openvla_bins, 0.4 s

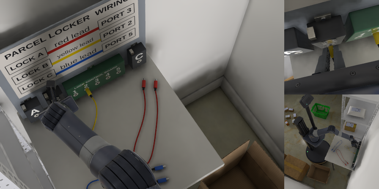R -263 42 1391, -17 -9 98, 85 -52 10, 11. Camera 2192, -1 -42 -91

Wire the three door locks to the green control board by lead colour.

129 129 128 128 127 127 61
